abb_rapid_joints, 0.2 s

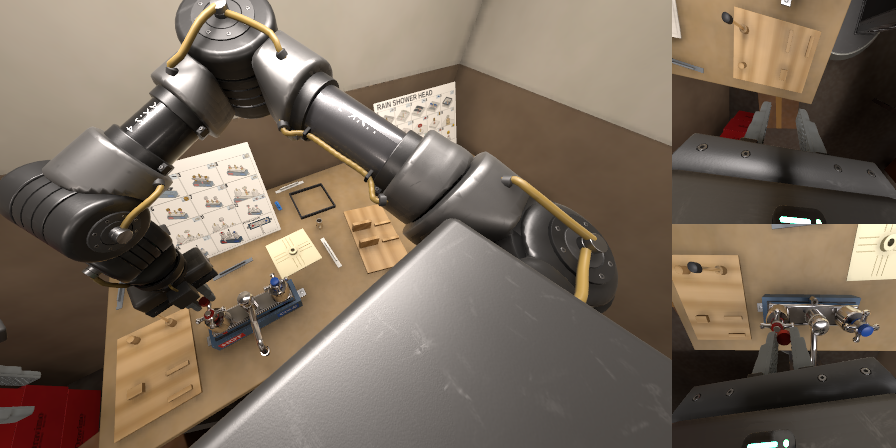R joints 109 -10 -105 104 -67 14 21, 399 58 191, 0 0 -100, 4 -100 0, 18. L joints 124 45 -120 134 -70 14 -106, 401 298 237, 1 -1 -100, -98 19 -1, 36. Torso joints 754. Base. Camera 105 -47 643, 47 -40 -79, -65 -76 0
T_ROB_R: MoveAbsJ [109.2,-9.6,-105.5,103.7,-67.5,13.9,20.9], vmax, fine, tool0;
T_ROB_R: g_MoveTo 18.4;
T_ROB_L: MoveAbsJ [124.5,45.3,-120.3,134.0,-69.9,13.5,-106.3], vmax, fine, tool0;
T_ROB_L: g_MoveTo 36.4;
Set_torso [754.3];
Set_base [0.0,0.0,0.0];

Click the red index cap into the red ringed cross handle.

T_ROB_R: MoveAbsJ [109.3,-11.4,-105.4,102.8,-67.2,14.2,20.5], vmax, fine, tool0;
T_ROB_R: g_MoveTo 9.6;
T_ROB_L: MoveAbsJ [124.0,45.5,-120.5,134.2,-70.0,13.1,-106.4], vmax, fine, tool0;
Set_base [-0.1,0.0,0.0];
